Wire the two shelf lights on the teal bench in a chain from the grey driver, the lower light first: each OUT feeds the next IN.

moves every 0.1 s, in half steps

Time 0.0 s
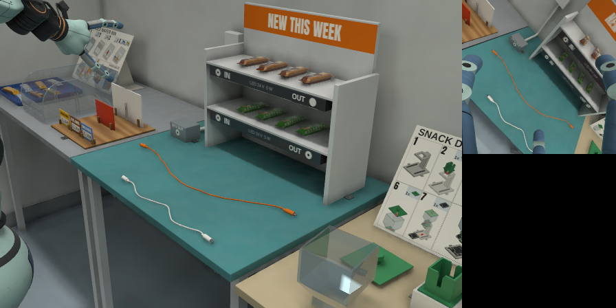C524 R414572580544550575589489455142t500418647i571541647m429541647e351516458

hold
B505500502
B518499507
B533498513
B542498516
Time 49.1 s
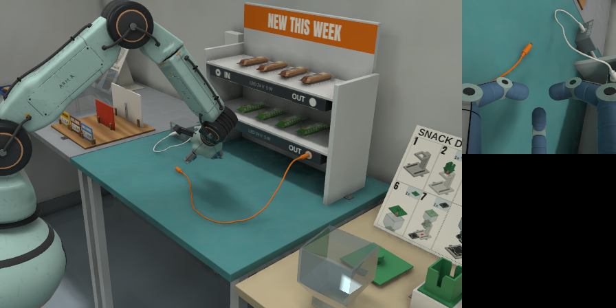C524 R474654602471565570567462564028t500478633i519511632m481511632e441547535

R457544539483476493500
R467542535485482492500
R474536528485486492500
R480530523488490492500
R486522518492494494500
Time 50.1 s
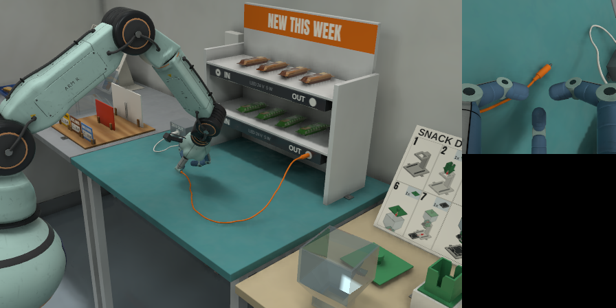C524 R464667611465577553551468580028t500478633i519511632m481511632e439552546

R498504504
R492514510
R488522516
R488526519
R488526519
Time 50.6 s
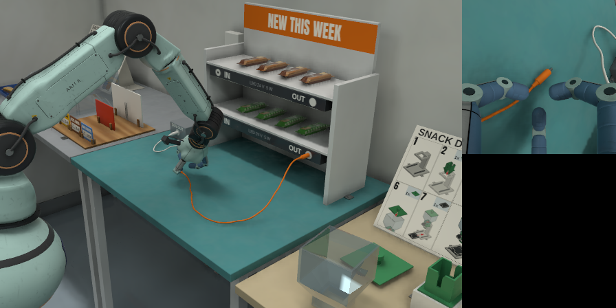C524 R462671614465577553551468580028t500478633i519511632m481511632e440555549

R486524518
R488522516500502500500
R491518514
R492514510
R494512508
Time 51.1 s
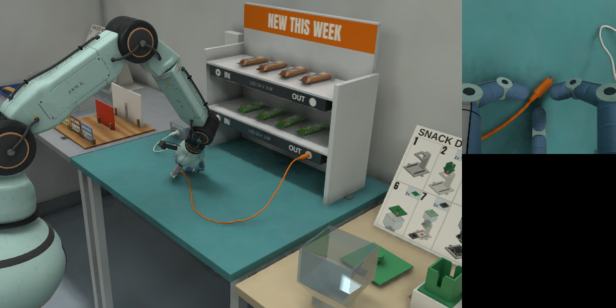C524 R459676618466578553552468580028t500478633i519511632m481511632e440559552

R495510507t500506500i496498500m504498500
hold
R499508501t500505500i496498500m504497500
Rt500504500i496498500m504497500
R499508501i496498500m504497500
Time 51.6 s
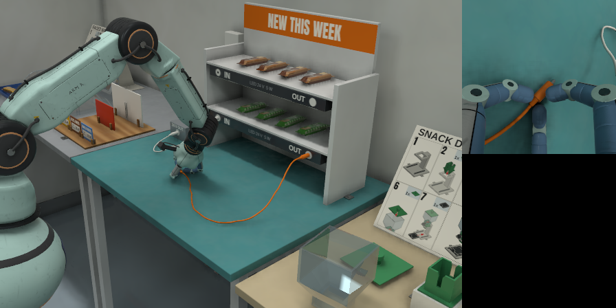C524 R459677619466578553552469580017t500485632i515508632m486509632e440559553

R500508503t500503500i496498500m504497500
Rt500503500i496498500m504497500
Rt500504501i496498500m504497500
R500504500i496498500m504497500
R500498500t500499501i499500500m500499500
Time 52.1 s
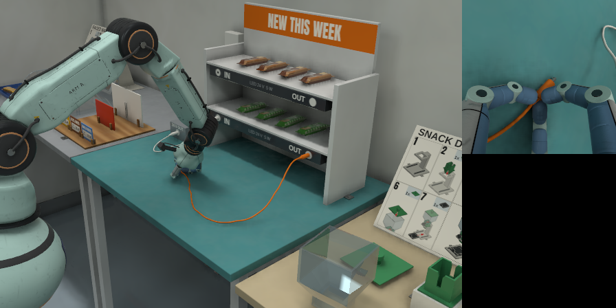C524 R459678619466578553552469580006t500489633i510506633m491507633e440559553

R500492503t500502497i496498497m503497496
R499486501t500505495i494496495m507495493
R500480500t500505496i495497496m506496495
R501474499i495497497m507495495
R500470500t500505497
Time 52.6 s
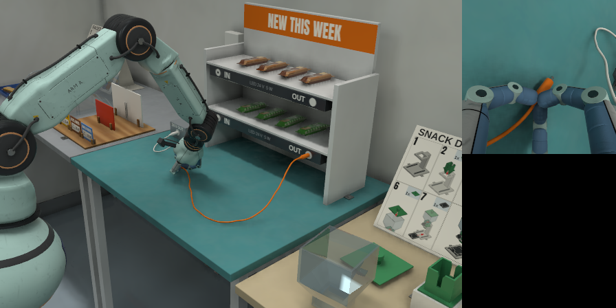C524 R459673619466578553552468579002t500490632i506503629m492506632e438556552

R500472500
R500478500i497498498m507495495
Ri496498498
hold
hold
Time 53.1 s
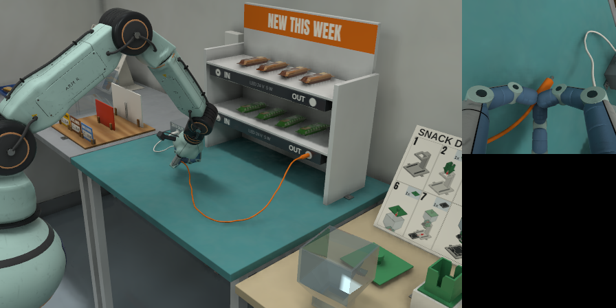C524 R459669619466578553552468579002t500490632i505503629m492506633e437553550

hold
R500492503504504502500
R501482504508510503500
R503476503510514505500
R504470504512516505500
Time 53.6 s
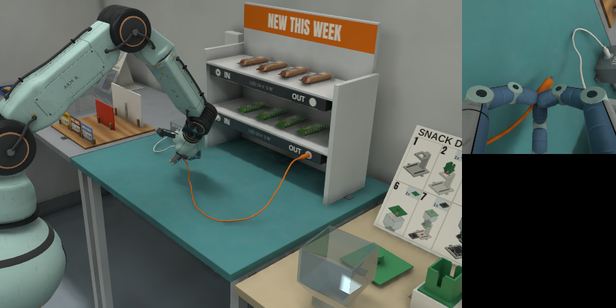C524 R459665620468573560559465573002t500490632i505503629m492506633e436551549

R504464507514520506500
R504456510514524506500
R504448513514528506500
R503444516514532506500
R505440517512534505500
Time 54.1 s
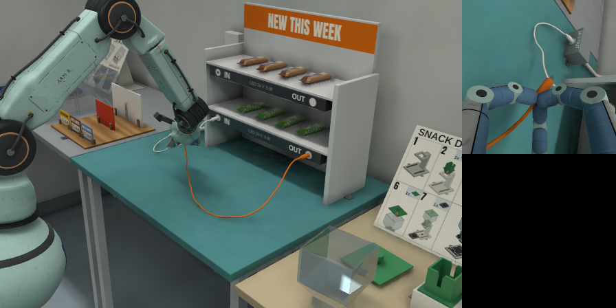C524 R460651624482563576577461551002t500490632i505503629m492506633e432543545

R506438519508534503500
R506434522505536503500
R506434524505536503500
R507436523503536503500
R509438525500536503500
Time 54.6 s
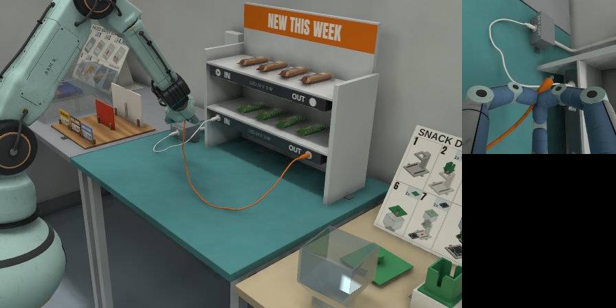C524 R463633630507560580590462520002t500490632i505503629m492506633e419531540

R510438526500536503500
R511438528500536503500
R514440528497536503500
R515442529496536501500
R517446531496536501500
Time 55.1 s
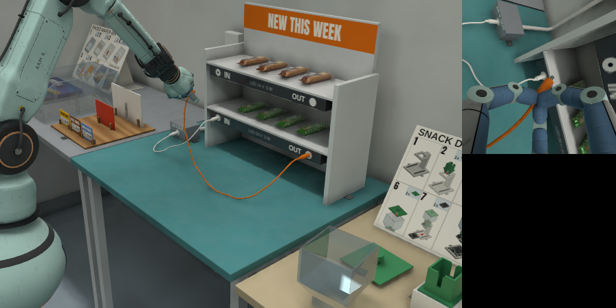C524 R467617637532562572593464489002t500490632i505503629m492506633e408524537

R518450532494536503500
R521454532494534503500
R521462529494532500500
R521470527494530500500
R523476525496528498500
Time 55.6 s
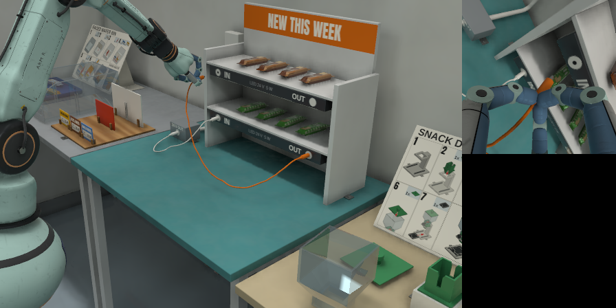C524 R473607645550566556586465464002t500490632i505503629m492506633e405525542

R519486521497524500500
R516490518497520500500
R513494515497516500500
R509498510497512500500
R505500506499506499500
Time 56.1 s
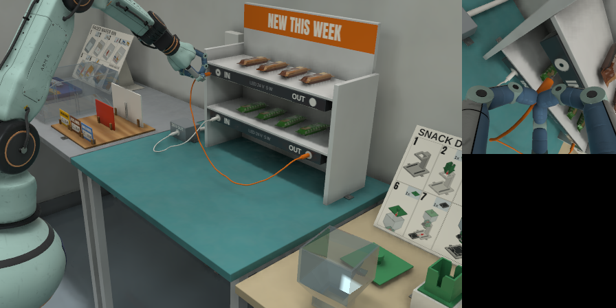C524 R477606648558568545580464452002t500490632i505503629m492506633e406529548

hold
hold
hold
R507500505499502501500t500506496i496498497m509494493
R515502511i495498497
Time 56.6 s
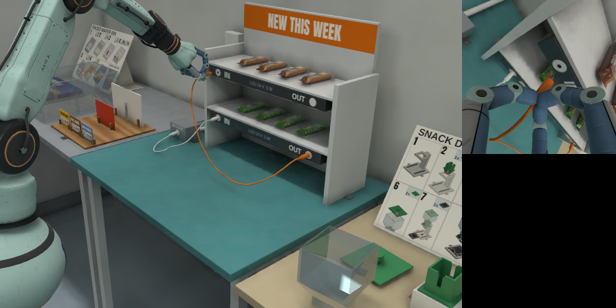C524 R478605649559568544579463451001t500490632i505503629m492506633e406529549

R515502514499502501500t500507496
R514502512499502501500
R511500509499502501500
R511500509
R510500508
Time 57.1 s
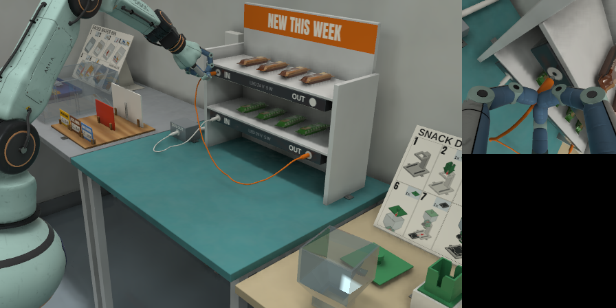C524 R481606652558569543579464451001t500490632i505503629m492507633e408533552

R508500506
R508500506
R510500508
R512500511t500508495i494496496m510492492
R515500511i493496495m512491490
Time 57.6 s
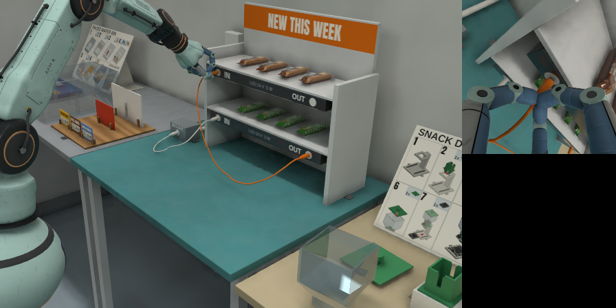C524 R483606653558569543579464451001t500490632i504503629m491506633e409534554

R515500511t500509494i492495494m513491489
R518502511
R516502512
R515502511t500510494
R512502508
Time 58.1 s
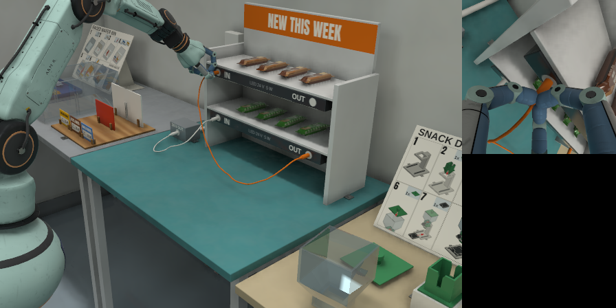C524 R484606654558569543579464451001t500489632i504502629m491506633e410536555

R505502503
R501502499
R497502497
hold
hold
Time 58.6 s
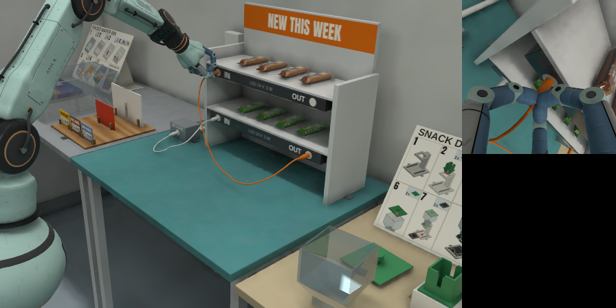C524 R484606654558569543579464451001t500490632i504503629m492506633e410534554

Rt500507496i495497497m510493493
hold
Rm510493492
hold
Rt500506496i496498497m509493493
Rt500501497i501501499m503497495
Rt500496499i507504502m496500498
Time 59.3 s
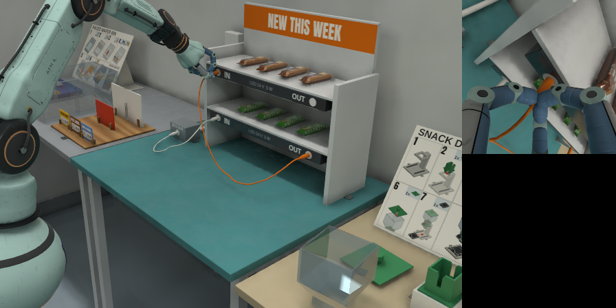C524 R484606654559569543579464451002t500490632i506503630m492506633e409534554

Rt500494500i509505503m494502499
Rt500494501m493502500
Ri506504503
Rt500499500i502501500m498501500
hold
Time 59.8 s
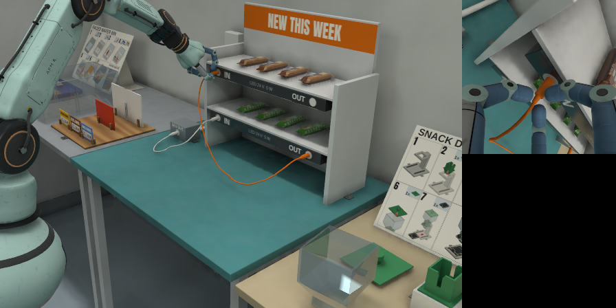C524 R483606654559569543579464451017t500484633i514508633m485508632e409534554

R496496496m501500500
R489486491503500497500
R481478485504500496500t500494500i505503500m495503500
R474472477503500495500
R465468470503500495500t500489500i510506500m490505500
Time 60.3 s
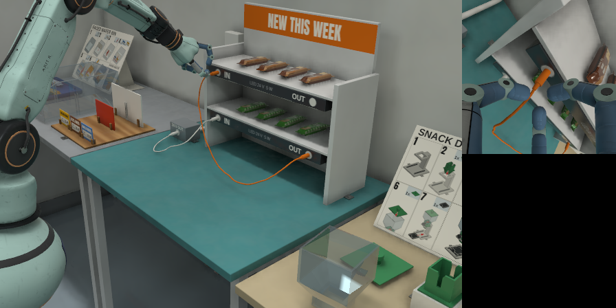C524 R479601650561566545578462450026t500479633i518510632m482511632e406530549

R457468464504500496500t500486504i516509508m484509508
R447470456503500495500t500486506m486508507
R439474447503500495500
R434478444502500496500
R438484446503500497500i501501500
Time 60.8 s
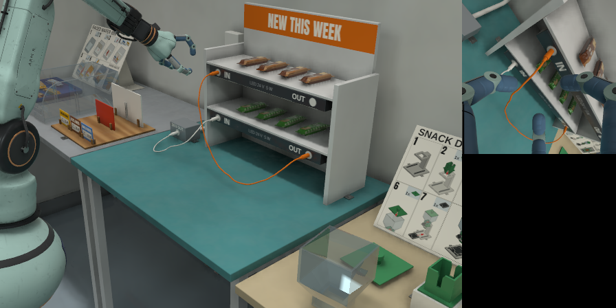C524 R463593636564561547576460449058t500463639i532518640m467519639e397519535

R446490452503500497500
R451496458502500496500
R458498465
R466500471503502497500t500499501
R478500482
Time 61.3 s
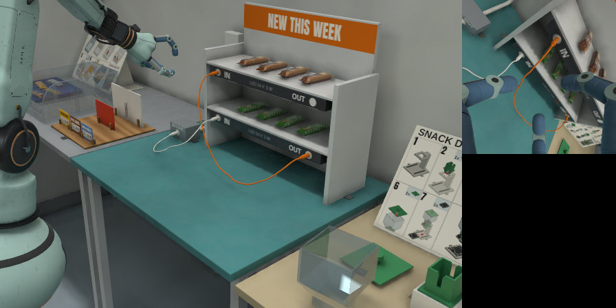C524 R452592626566557549574459447059t500463639i533519640m467519639e391514523

hold
hold
R500500500
hold
hold
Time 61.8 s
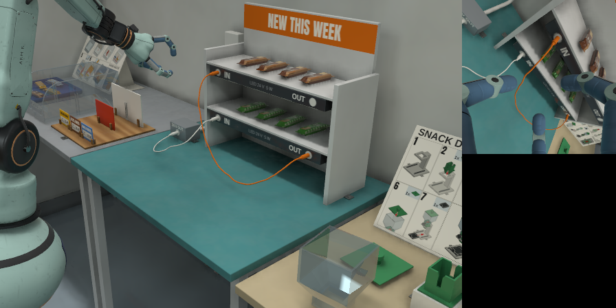C524 R451592626566557548574459447060t500462640i533519640m467519639e391514522

hold
hold
hold
hold
hold
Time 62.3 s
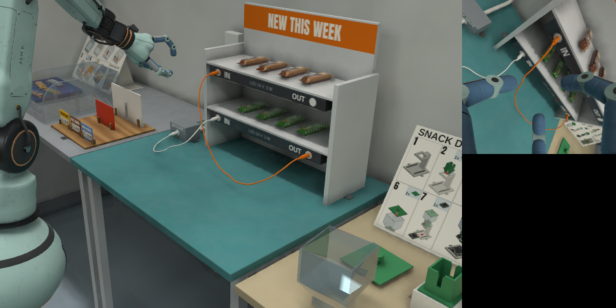C524 R451592626566557548574459447060t500462640i533519640m467519639e391514522

hold
hold
hold
hold
hold
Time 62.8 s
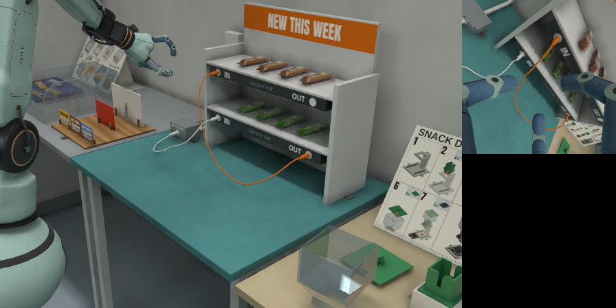C524 R451592626566557548574459447060t500462640i533519640m467519639e391514522

done
